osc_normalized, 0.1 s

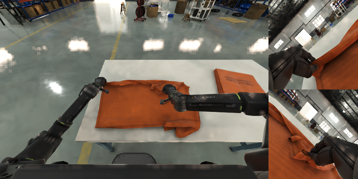R 525 -213 863, 42 0 -91, 91 0 42, 0, tips 14 47 99, 19 49 106, 4 44 105, -10 38 100, -24 42 92. L 610 230 851, 43 0 -90, -90 -1 -43, 0, tips 16 -42 100, 20 -52 106, 3 -48 104, -11 -43 102, -23 -45 92. Base. Head 0 50. Camera 131 0 1359, 64 0 -77, 0 -100 0

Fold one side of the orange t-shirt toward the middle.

[-0.010, 0.003, -0.002, 0.007, 0.001, 0.007, 1.00, 0.000, 0.000, 0.000, 0.000, 0.000, 0.000, 0.000, 0.000, 0.000, 0.000, 0.000, 0.000, 0.000, 0.000, 0.000, -0.022, 0.007, 0.015, 0.000, -0.034, -0.007, 1.00, 0.000, 0.000, 0.000, 0.000, 0.000, 0.000, 0.000, 0.000, 0.000, 0.000, 0.000, 0.000, 0.000, 0.000, 0.000, 0.000, 0.000, 0.000, 0.000, 0.000]
